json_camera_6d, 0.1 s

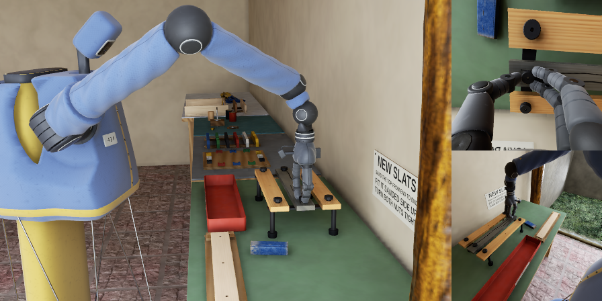R 249 142 1606, 2 97 23, -6 -23 97, 16, tips 0 -20 176, 15 19 177, -15 17 177. Base. Camera 650, -3 -97 -23
{"arm": {"position": [0.249, 0.142, 1.606], "rotation": [-0.998, 0.033, -0.051, -0.057, -0.230, 0.972], "gripper": 0.016, "thumb": [0.000, -0.020, 0.176], "index": [0.015, 0.019, 0.177], "middle": [-0.015, 0.017, 0.177]}, "base": [0.000, 0.000, 0.000]}

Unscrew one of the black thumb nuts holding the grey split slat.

{"arm": {"position": [0.250, 0.142, 1.608], "rotation": [-0.892, 0.120, -0.435, -0.451, -0.197, 0.871], "gripper": 0.001, "thumb": [0.000, -0.005, 0.170], "index": [0.015, 0.009, 0.174], "middle": [-0.015, 0.009, 0.174]}, "base": [0.000, 0.000, 0.000]}
